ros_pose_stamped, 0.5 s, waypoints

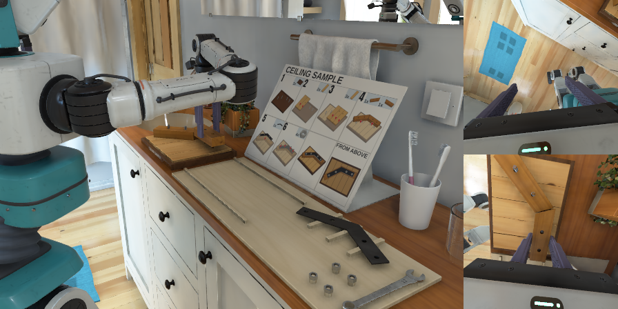R 513 -229 70, 0 0 -100, 82 -57 0, 43. L 290 300 223, 0 0 -100, 0 -100 0, 128. Base. Camera -497 -796 439, 84 41 -36, 43 -90 -1
right_pose: {position: {x: 0.5132, y: -0.2291, z: 0.0695}, orientation: {x: 0.886, y: 0.463, z: -0.002, w: 0.000}}
right_gripper: {position: 0.0430}
left_pose: {position: {x: 0.2903, y: 0.2998, z: 0.2227}, orientation: {x: 1.000, y: 0.002, z: 0.001, w: 0.002}}
left_gripper: {position: 0.1280}
base: {forward: 0.0000, left: 0.0000, turn_left: 0.000}

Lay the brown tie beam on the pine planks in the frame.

right_pose: {position: {x: 0.5128, y: -0.2283, z: 0.0589}, orientation: {x: 0.886, y: 0.463, z: -0.002, w: 0.000}}
right_gripper: {position: 0.0330}
left_pose: {position: {x: 0.2902, y: 0.2998, z: 0.2228}, orientation: {x: 1.000, y: 0.002, z: 0.001, w: 0.002}}
